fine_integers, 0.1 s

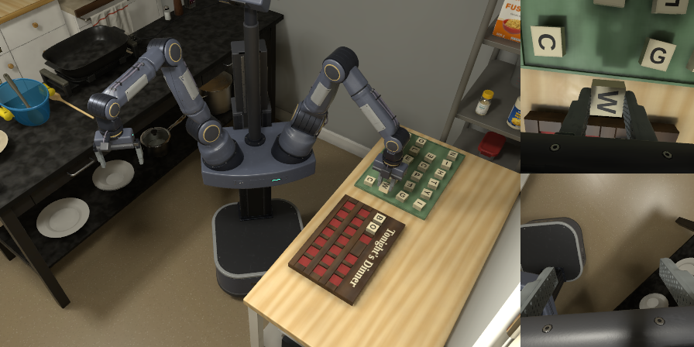R 311 -465 299, 0 0 -100, 0 -100 0, 110. L 341 441 82, 0 1 -100, 67 74 1, 33. Base. Camera 1422 -132 1338, -69 7 -72, 12 99 -2
31097,-46491,29874,-31409,1,24,11000,34112,44144,8221,-11306,-29308,-140,3294,0,0,0

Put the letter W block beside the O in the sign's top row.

31166,-46496,29857,-31403,-2,18,11000,39023,40990,8483,-11458,-29269,-70,2394,0,0,4
